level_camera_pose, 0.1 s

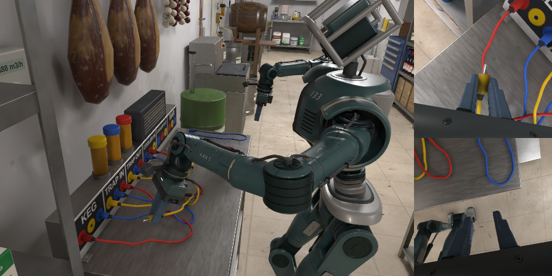R 242 507 1357, -14 99 2, 18 1 98, 32. L -121 538 677, -38 91 -18, -41 1 91, 16. Base. Camera 647, 1 42 91, 100 -3 0
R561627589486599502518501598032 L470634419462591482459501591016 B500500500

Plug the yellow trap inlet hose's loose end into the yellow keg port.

L465635419459590489474500596000
